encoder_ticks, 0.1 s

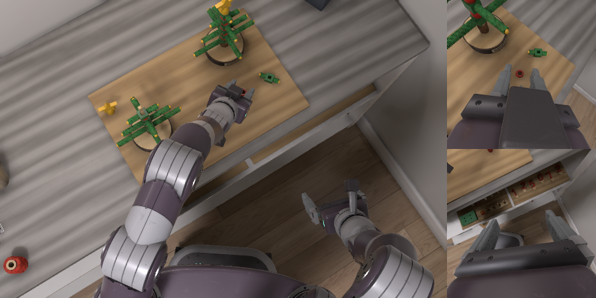R joints 30 -10 45 136 119 31 13, 332 -229 970, 56 21 -80, 35 -94 0, 94. L joints -20 40 35 79 -10 -20 6, 600 -16 893, 66 -29 -70, -40 -92 0, 41. Torso joints 722. Base. Camera 148 8 2163, 22 1 -97, 7 -100 1
2391,1933,2560,3595,3397,2406,2197,94,1826,2500,2447,2942,1940,1825,2119,41,722,0,0,2048

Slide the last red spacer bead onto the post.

2392,1933,2560,3595,3396,2407,2197,94,1823,2536,2452,2916,1953,1808,2106,41,723,0,0,2048
